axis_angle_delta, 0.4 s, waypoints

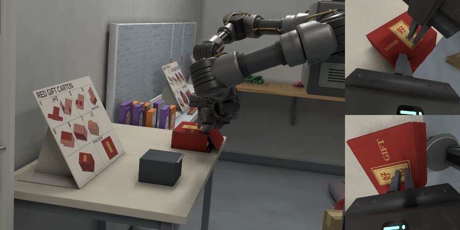R 481 -258 81, 0 0 -100, -100 2 0, 11. L 458 -181 85, 41 -61 -68, -83 -56 0, 0. Base. Camera 245 1699 506, 18 -96 -20, -98 -19 7

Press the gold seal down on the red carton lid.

right position: 0.6 -0.1 0.8; rotation: 0.53 -0.84 -0.12 0.1; gripper: 1.1
left position: 0.0 0.0 -0.1; rotation: 0.77 0.63 -0.05 0.4
base: 0.0 0.0 0.0
